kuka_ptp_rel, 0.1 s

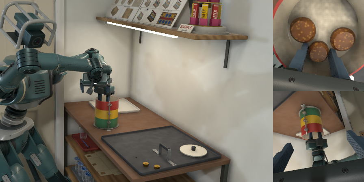R joints -51 146 60 101 -17 55 111, 399 -10 290, -22 68 -70, -95 -30 0, 110. L joints 110 65 -109 126 -84 84 132, 359 254 130, -1 0 -100, 95 -30 -1, 42. Torso joints 367. Base. Camera 941 -1549 725, -21 94 -26, 97 23 5

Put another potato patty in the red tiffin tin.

L: GRIP(54.7)
